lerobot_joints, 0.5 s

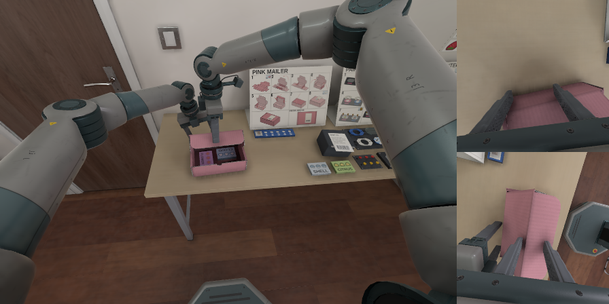R joints 107 10 -117 84 -69 68 -28, 642 -1 190, 0 0 -100, -100 -8 0, 47. L joints 82 14 -98 57 98 -67 46, 759 49 56, 2 -23 -97, 8 -97 23, 90. Torso joints 735. Base. Head -5 48. Camera 136 -7 658, 66 -6 -75, -9 -100 0
{"right_j1.pos": 107.4, "right_j2.pos": 9.6, "right_j3.pos": -117.3, "right_j4.pos": 84.4, "right_j5.pos": -69.3, "right_j6.pos": 68.5, "right_j7.pos": -28.0, "right_grip.pos": 37, "left_j1.pos": 82.0, "left_j2.pos": 13.9, "left_j3.pos": -98.4, "left_j4.pos": 57.2, "left_j5.pos": 98.0, "left_j6.pos": -67.2, "left_j7.pos": 46.0, "left_grip.pos": 70, "t1.pos": 734.7, "forward.pos": 0.0, "left.pos": 0.0, "turn_left.pos": 0.0, "pan.pos": -5.1, "tilt.pos": 48.0}

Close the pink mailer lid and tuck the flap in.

{"right_j1.pos": 107.4, "right_j2.pos": 9.6, "right_j3.pos": -117.3, "right_j4.pos": 84.4, "right_j5.pos": -69.4, "right_j6.pos": 68.4, "right_j7.pos": -28.0, "right_grip.pos": 37, "left_j1.pos": 82.0, "left_j2.pos": 14.6, "left_j3.pos": -98.4, "left_j4.pos": 59.0, "left_j5.pos": 97.6, "left_j6.pos": -67.0, "left_j7.pos": 47.1, "left_grip.pos": 70, "t1.pos": 734.7, "forward.pos": -0.1, "left.pos": 0.0, "turn_left.pos": 0.0, "pan.pos": -5.1, "tilt.pos": 48.0}
